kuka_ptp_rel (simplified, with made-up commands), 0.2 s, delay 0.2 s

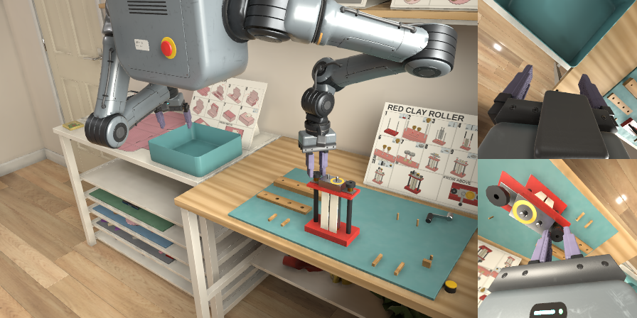R joints 66 54 -106 131 -71 -33 115, 251 -222 200, -1 1 -100, -75 66 1, 26. L joints -31 -3 13 137 42 -91 -25, 255 382 226, 23 12 -97, 49 -87 2, 94. Torso joints 685. Base. Camera -712 -811 783, 66 61 -43, 65 -76 -7

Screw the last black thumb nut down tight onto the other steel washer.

R: PTP_REL {A1 -0.05, A2 0.09, A3 -0.03, A4 0.11, A5 0.14, A6 -0.30, A7 -0.35}
R: GRIP(40.9)
